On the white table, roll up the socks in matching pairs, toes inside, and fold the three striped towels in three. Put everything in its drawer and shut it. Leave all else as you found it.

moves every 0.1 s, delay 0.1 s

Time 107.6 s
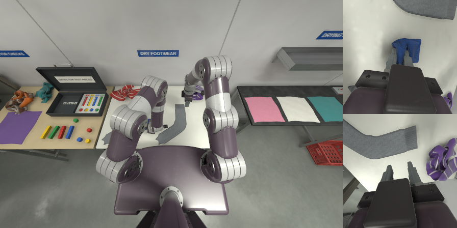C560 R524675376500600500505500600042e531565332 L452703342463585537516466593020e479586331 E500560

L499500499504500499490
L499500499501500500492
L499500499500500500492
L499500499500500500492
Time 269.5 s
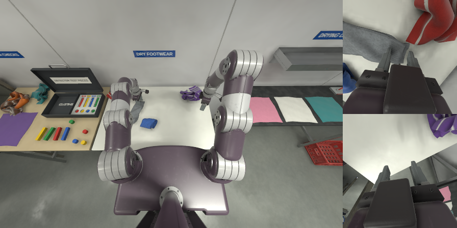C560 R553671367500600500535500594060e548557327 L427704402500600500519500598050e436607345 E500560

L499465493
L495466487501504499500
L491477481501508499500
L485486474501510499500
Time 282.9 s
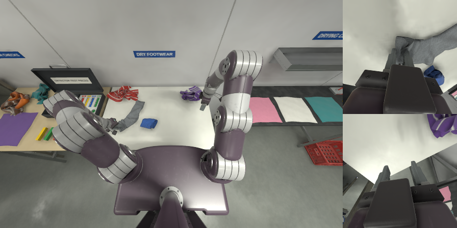C560 R553672368500600500535500594060e548558328 L394704343518594530576467557022e400585311 E500560

L503500501505500494500
L503500501504500495493
L503499501504500495500
L502499500504500495491
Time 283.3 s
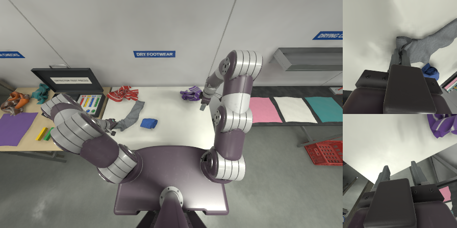C560 R553672368500600500535500594060e548558327 L395704344525590536573458554009e398587309 E500560

L502499499504500495500
L502499499504500495500
hold
hold
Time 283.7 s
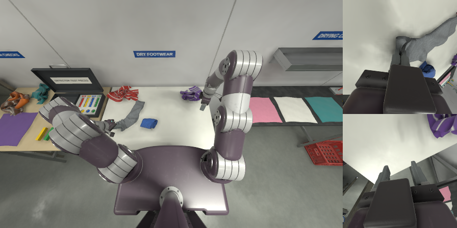C560 R553672368500600500535500594060e549558327 L395704344531586540570451552007e396589307 E500560

hold
hold
L492498492497500504500
L482497486493500509500
L482495486491500512500
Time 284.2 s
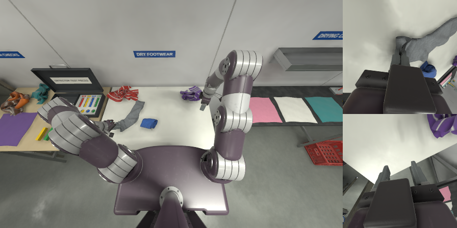C560 R553672368500600500535500594060e548557327 L392703341526589536572457554007e395587306 E500560

L487494490491500512500
L494493495491500513500
L500492498490500513500
L503491500489500514500
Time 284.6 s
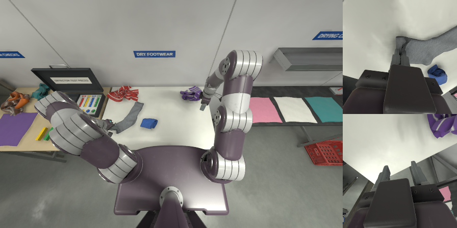C560 R553672368500600500535500594060e549557327 L388701339509597524578478558006e401580309 E500560

L503491501489500514500
L503493502490501513500
L503495502492501512500
L504497502492500512500
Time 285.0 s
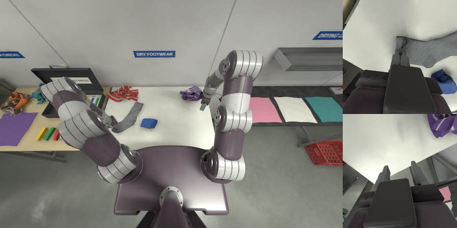C560 R553672368500600500535500594060e548557327 L389698340491599510581501559006e406574320 E500560

L505497502492500512500
L506498501491500512500
L506498502491500512500
L506498502491500512500
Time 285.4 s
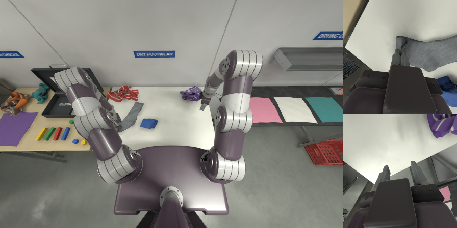C560 R553672367500600500535500594060e548557327 L391697341474597498578523558006e414574330 E500560

L506499502492500512500
L505499502492500511500
L505500502492500511500
L505501503492500511500
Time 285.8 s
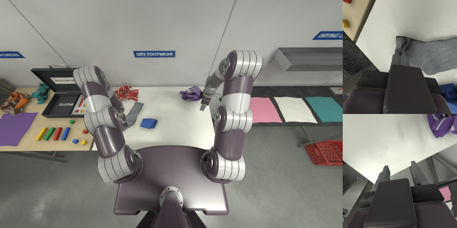C560 R553672367500600500535500594060e548557327 L393697342459590486573542554006e423578336 E500560

L506502503492500512500
L506502503492500512500
L505501503492501511500
L505502503492500511500
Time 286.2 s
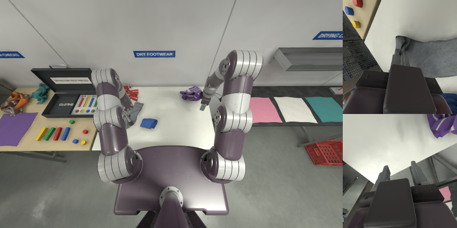C560 R553672367500600500535500594060e548557327 L395698344445580476565559548006e432585341 E500560

L505503503492500511500
L505504502492501512500
L505504502491501513500
L505505502490500514500
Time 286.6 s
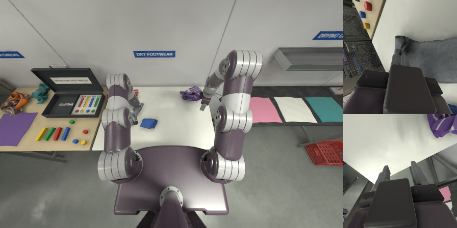C560 R553672367500600500535500594060e548557327 L397700345432566467553575539005e440596345 E500560

L504505502491500513500
L503503501495501508500
L501501500498501503500
hold
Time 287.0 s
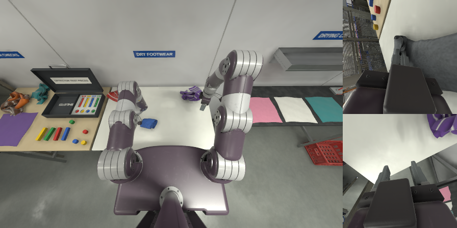C560 R552672367500600500535500594060e548557327 L399701346425554462544584532005e444605346 E500560

hold
hold
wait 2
L499499500
hold
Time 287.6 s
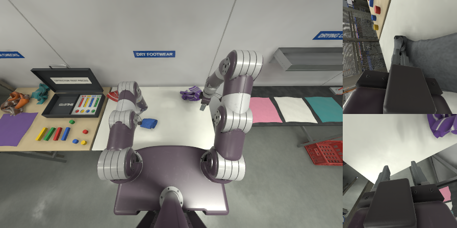C560 R553672367500600500535500594060e548557327 L399701346425554462544584532005e444606346 E500560

hold
hold
L499498498500500500510
L498497497500500500519
L498496497
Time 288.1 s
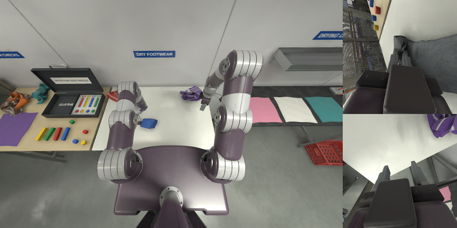C560 R552672367500600500535500594060e548557327 L398701346425554462544584532023e444605346 E500560

L500496499501500500503
L507492503502499499500
L514488507502499497503
L518486509502500496500
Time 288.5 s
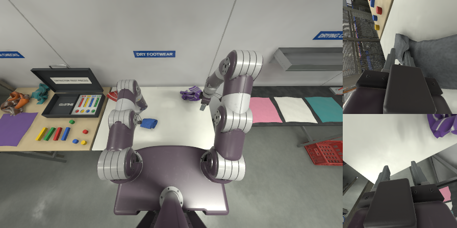C560 R553672367500600500535500594060e548557327 L401698347426556462545583534029e446601346 E500560

L518487508503500496500
L511490504506500493500
L502493500508500490505
L496495498508500488500
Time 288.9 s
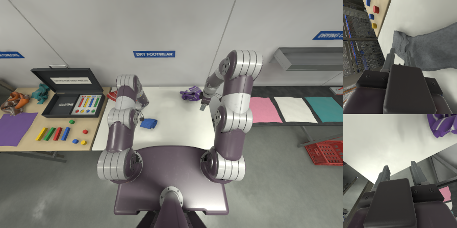C560 R552672367500600500535500594060e548557327 L405694350432565468553575539034e446591345 E500560

L494496497508499487503
L494496497509499488500
L494496496509500488500
L494496496509500488500
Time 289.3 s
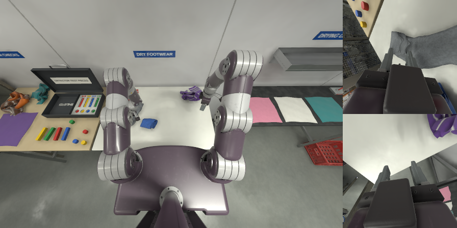C560 R553672367500600500535500594060e548557327 L403692349445580477565559548037e439581341 E500560

L493497496509500488505
L494498496509500488500
L494498496508500488503
L495499496509500487500
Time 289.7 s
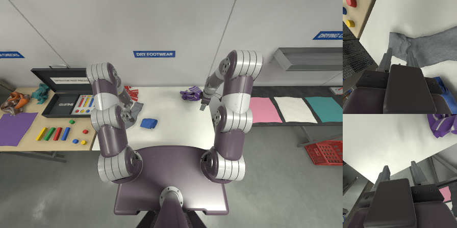C560 R553672367500600500535500594060e548557327 L400692348460591487574540554045e429573336 E500560

L496500496509500487504
L496500496510500487500
L496501496510499487504
L496502496510499487500
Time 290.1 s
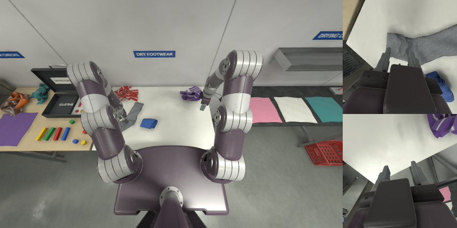C560 R553672367500600500535500594060e548557327 L398692347477597501579518559053e419569330 E500560

L497503496509500487503
L498503496509500487500
Re500500501 L498503495509500488504e484507477
Re499500501 L498504494509500489500e487511473
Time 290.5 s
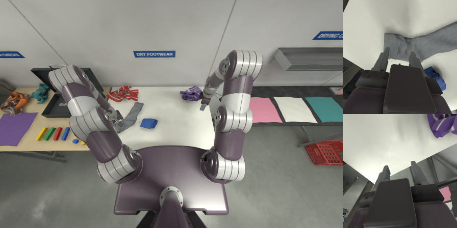C560 R553672367500600500535500594060e549558327 L397694346496599514580495559060e410570322 E500560

Re501501501 L499505493509500488500e486513475
Re499501501 L499504495507500490500e488511483
hold
hold
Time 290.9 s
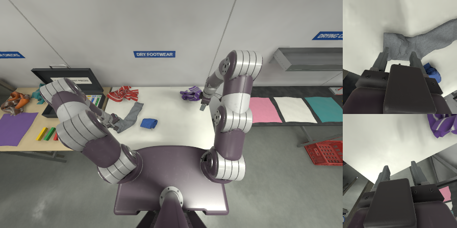C560 R553672368500600500535500594060e549558328 L396696345508597523579480558060e406574315 E500560

hold
hold
hold
hold
